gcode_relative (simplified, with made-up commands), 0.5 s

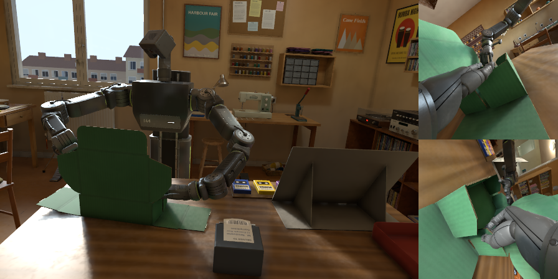R 580 -115 55, 34 9 -94, -2 100 9, 0, tips 12 33 104, 17 44 105, 2 42 104, -10 41 101, -24 41 91. L 556 121 30, -9 -58 -81, -23 81 -55, 38, tips 56 -75 71, 29 -121 81, 5 -131 84, -20 -124 78, -41 -104 69. Base. Camera 1424 346 494, -96 -8 -25, -10 99 6

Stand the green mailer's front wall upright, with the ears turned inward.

T1 M100 (index) 0.0 -1.0 -0.8
T1 M100 (little) -1.1 0.3 0.6
T2 G91 G1 X-0.8 Y0.1 Z-0.2 A0.0 B0.8 C-0.7 S43.8
T2 M100 (thumb) 0.1 0.0 0.9
T2 M100 (little) 0.1 -0.2 -1.1
